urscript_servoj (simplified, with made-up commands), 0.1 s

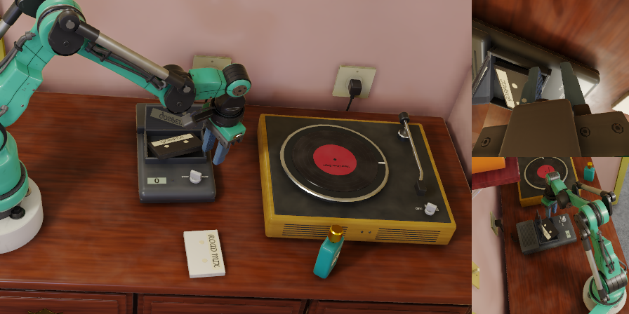R joints 19 38 128 9 94 -21, 358 -98 816, -1 16 -99, 3 -99 -16, 22. Camera -224 -772 1658, 50 53 -69, 79 -60 11
servoj([0.3402, 0.6707, 2.2391, 0.1538, 1.6325, -0.3635])
rq_move(181)

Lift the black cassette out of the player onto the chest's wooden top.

servoj([0.3559, 0.7450, 2.2168, 0.2134, 1.6939, -0.4990])
